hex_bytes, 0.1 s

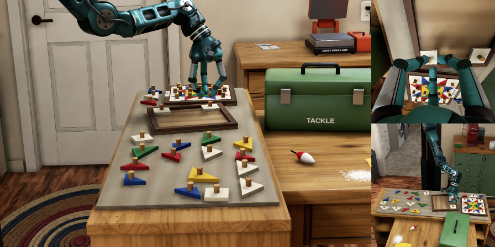R 47 430 1758, 0 100 0, -92 0 40, 22, tips 0 -19 152, 16 10 152, -17 10 152. Base. Camera 1407, -1 29 96, 100 3 0

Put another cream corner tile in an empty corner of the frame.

9028287F78037FB88CDA0800800800800800800800800800800800800
